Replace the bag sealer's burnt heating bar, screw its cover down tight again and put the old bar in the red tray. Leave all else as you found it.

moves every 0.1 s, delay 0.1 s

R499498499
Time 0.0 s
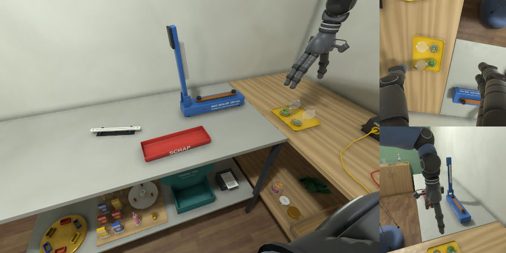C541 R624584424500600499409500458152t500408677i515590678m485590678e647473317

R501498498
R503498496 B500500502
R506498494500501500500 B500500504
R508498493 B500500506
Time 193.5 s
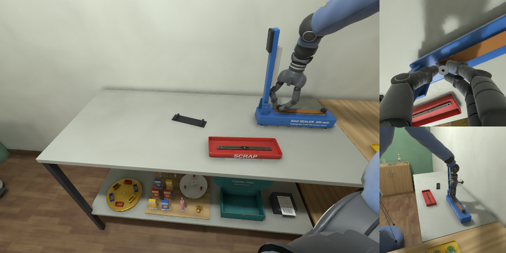C541 R611621430495600500581504442013t500479676i515516677m485514678e628469336

R499499498t500510497i500493498m500492497
R499499497
R500499497
hold
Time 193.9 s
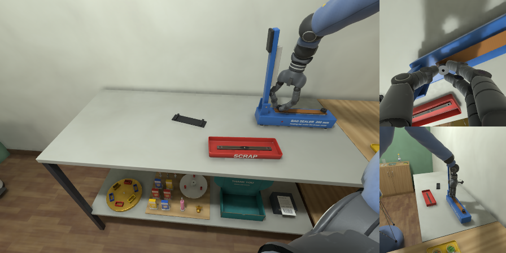C541 R611621429495600500581504442012t500480676i515516677m485514678e628469336

R501499498
R501499499
hold
R500499500
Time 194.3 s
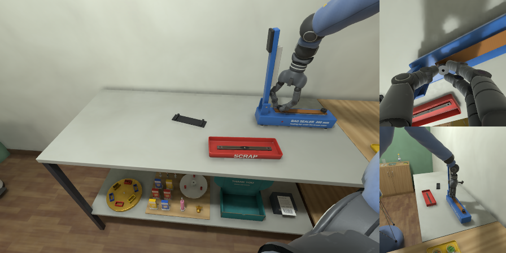C541 R611621429495600500581504442012t500480677i515516677m485514678e629469335

R499498500t500508497i500494498m500493497
R498498500t500506498i500495499m500494498
hold
Ri500495498
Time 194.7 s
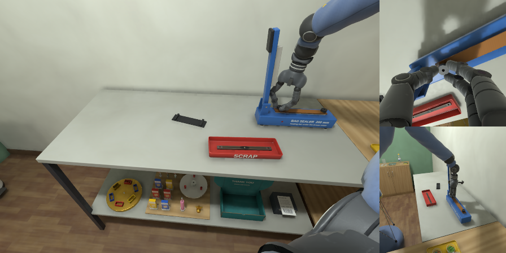C541 R611621430495600500581504442013t500480677i515516678m485514678e629469336

hold
hold
Rt500508497i500493498m500492497
Rt500509496i500492497
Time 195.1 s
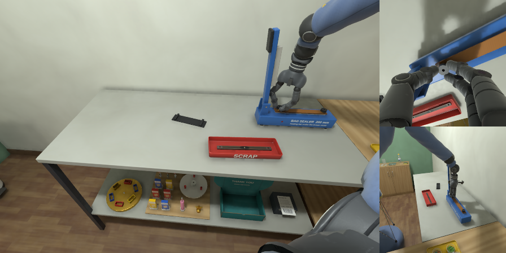C541 R611622430495600500581504442013t500480677i515517678m485514678e628469336

R499500499m500491496
R499501499
R499501499
R498501499501500500500m500491497
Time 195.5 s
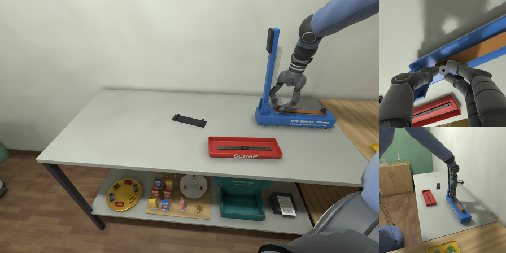C541 R611622430495600500581504442012t500480676i515517678m485514678e628469336

hold
R500498499500500500500
R499498499
hold
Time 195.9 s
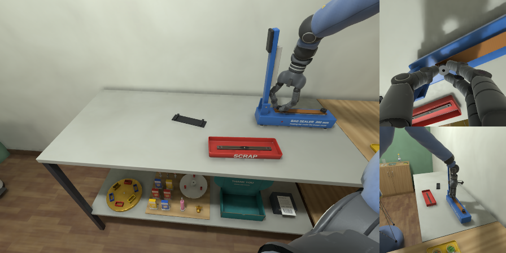C541 R611622430495600500581504442012t500480676i515517678m485514678e628469337

hold
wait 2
R499499500500522501500
R499499500498544501500
R499499500498552501500
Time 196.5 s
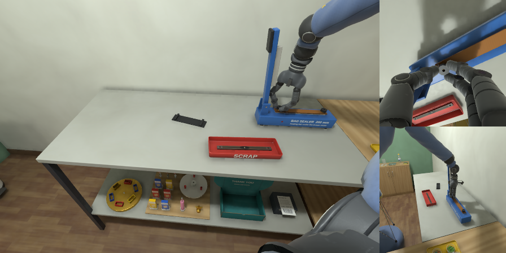C541 R612622430495600501574504432012t500481676i515517678m485514678e631471336

R499499500497553500500
R499499500497554500500
R500499500497554500500
R500499499498554500500
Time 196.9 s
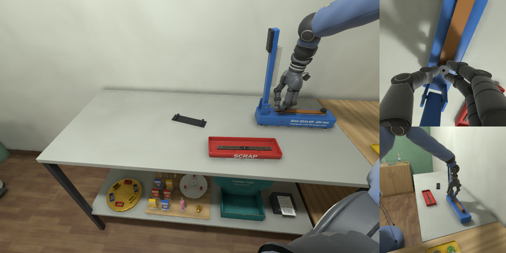C541 R611622430495600501505501400012t500480676i515517678m485514678e640480334

R500499499498554501500
R500499498497553501500
R500499498497552500500
R500499498497551500500
